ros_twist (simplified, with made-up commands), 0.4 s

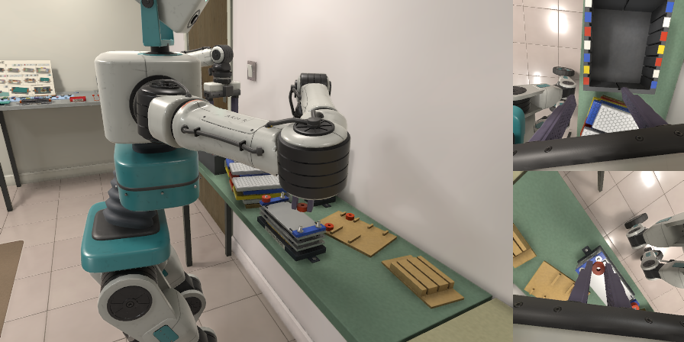R 341 -246 143, 0 0 -100, -80 60 0, 24. L 301 335 176, 0 0 -100, 94 35 0, 91. Base. Camera 2 -863 500, 32 87 -37, 94 -33 2

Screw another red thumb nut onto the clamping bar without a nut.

right_twist: {linear: {x: 0.004, y: 0.001, z: -0.091}, angular: {x: 0.00, y: 0.00, z: 0.00}}
right_gripper: {position: 0.018}
left_twist: {linear: {x: 0.000, y: 0.000, z: 0.000}, angular: {x: 0.00, y: 0.00, z: 0.00}}
left_gripper: {position: 0.091}
cmd_vel: {linear: {x: 0.000, y: 0.000}, angular: {z: 0.000}}
